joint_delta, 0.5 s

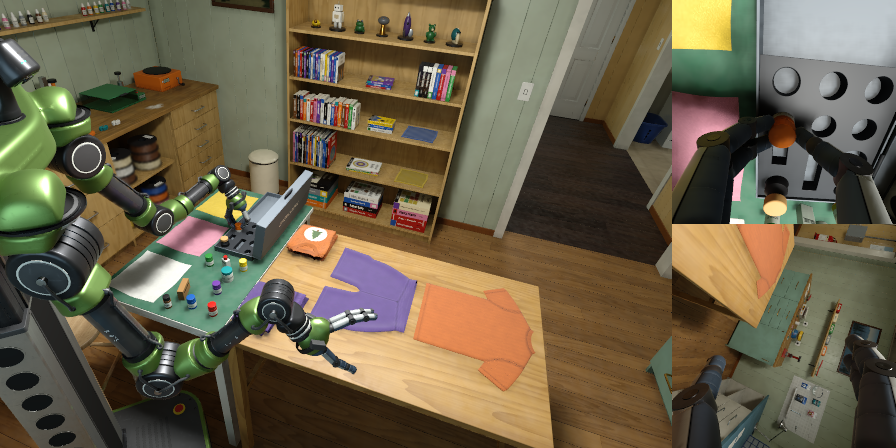R joints 18 12 123 -12 -100 -20, 624 -416 1120, 91 -27 -31, 38 26 89, 126, tips 0 -75 146, 12 74 147, -12 74 147. L joints 39 24 73 40 -92 99, 545 508 855, 0 0 -100, 71 -71 0, 19, tips 0 18 145, 12 -19 147, -12 -17 146. Torso joints 658. Base. Camera 274 -916 1895, 38 72 -58, 90 -43 6

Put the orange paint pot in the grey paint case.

L500500499500501499508t500505500i500495500m500496500 B500500500
